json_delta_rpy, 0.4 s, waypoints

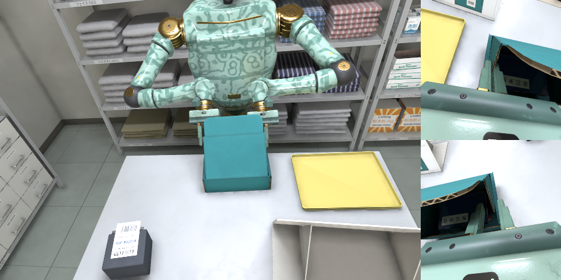R 472 -114 134, 77 0 -64, 2 -100 2, 25. L 487 100 120, 78 0 -63, -1 -100 -1, 2. Base. Camera 1234 9 827, -74 -10 -66, -3 99 -11

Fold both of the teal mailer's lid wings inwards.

{"right": {"position": {"x": -14.7, "y": -49.0, "z": 32.3}, "rotation": {"roll": -6.6, "pitch": 12.2, "yaw": 20.2}}, "left": {"position": {"x": -0.3, "y": -0.4, "z": -1.4}, "rotation": {"roll": -0.1, "pitch": 0.5, "yaw": -0.1}, "grip": 0.00}, "base": {"forward": 0.0, "left": -0.1, "turn_left": 0.0}}
